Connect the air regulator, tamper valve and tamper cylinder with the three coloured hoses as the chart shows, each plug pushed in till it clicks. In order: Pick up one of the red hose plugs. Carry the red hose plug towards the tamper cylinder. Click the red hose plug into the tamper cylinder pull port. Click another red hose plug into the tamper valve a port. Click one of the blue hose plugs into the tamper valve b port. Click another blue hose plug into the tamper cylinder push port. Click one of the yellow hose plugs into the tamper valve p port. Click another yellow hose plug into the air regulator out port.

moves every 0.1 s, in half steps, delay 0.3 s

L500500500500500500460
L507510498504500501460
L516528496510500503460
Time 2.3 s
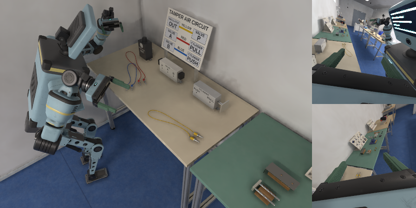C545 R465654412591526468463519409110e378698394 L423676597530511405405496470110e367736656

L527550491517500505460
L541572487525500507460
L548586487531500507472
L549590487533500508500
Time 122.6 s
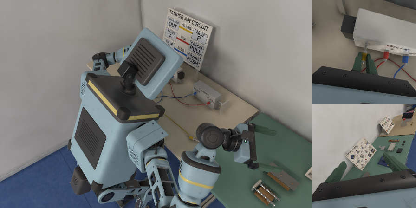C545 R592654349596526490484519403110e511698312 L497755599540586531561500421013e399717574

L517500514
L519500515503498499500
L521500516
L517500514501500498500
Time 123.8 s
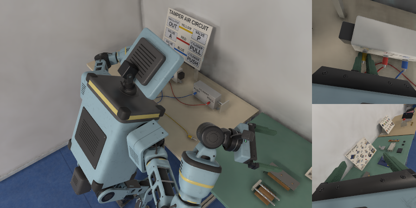C545 R592654349596526489484519403110e511698312 L499755601540586531562500421013e401718574

hold
L500500500500500500500
hold
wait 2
L498500499500500500519
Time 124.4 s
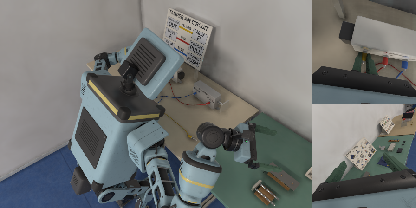C545 R592654349596526490484519403110e511698312 L499755601541586532561500421013e401718574

hold
hold
hold
L500498500
L491484495
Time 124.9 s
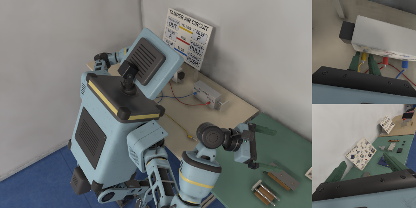C545 R592654349596526490484519403110e511698312 L499755601541586532562500421032e400718574

L482466483499500502500
L481454460
L488450436500504500500
L501466425500514500500
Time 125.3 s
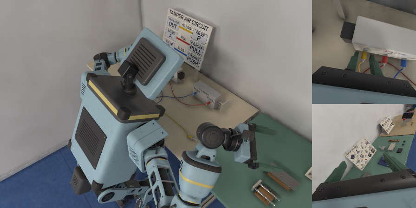C545 R592654349596526490484519403110e511698312 L498753600541586532561500421032e400717574

L513488423500526500500
L524502412500530500500
L528504401501530498500
L529504390499530497500e530504503
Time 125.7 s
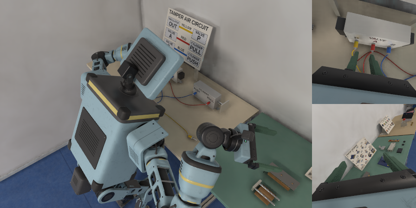C545 R592654349596526489484519403110e511698312 L497745587543586529556500417032e397715574

L529502390498528499500e538502505
L528502392500528500500
L528504392500530500500
L528502392498530499500
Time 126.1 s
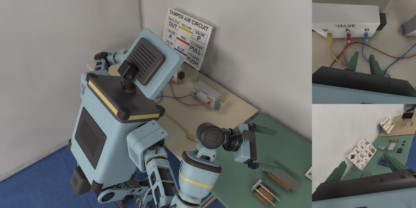C545 R592654349596526489484519403110e511698312 L503745565549585519536500407032e402716575

L529502390498530499500
L528502392499528497500
L528502392499528497500e575508489
L526504391501528498500e579506485
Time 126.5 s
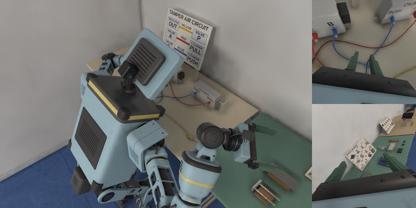C545 R592654349596526489484519403110e511698312 L509746542552585508515500401032e414718575

L526502391500528500500e584508480
L526504391498530499500e583510475
L528502392498530499500
L525502393499528497500
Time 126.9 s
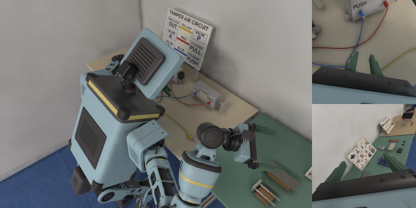C545 R592654349596526489484519403110e511698312 L515747518554584497494501400032e430720573

L525502393499528497500
L525502393498528499500
L526502391498530499500e578502445
L526502391499530497500e575496443
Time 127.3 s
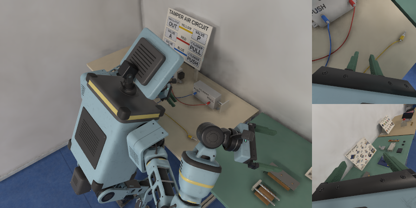C545 R592654349596526489484519403110e511698312 L522747492553584484470500405032e453723564

L525502393499528497500
L521502404498524499500
L518500418498522499500
L512500441498516499500
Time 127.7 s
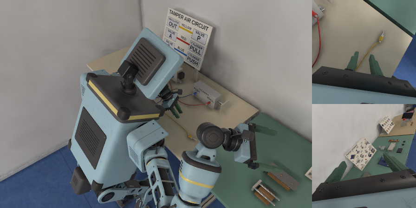C545 R592654349596526489484519403110e511698312 L528748469548583473450500413032e470723552

L508500461498512499500
L504502480
hold
L500500500
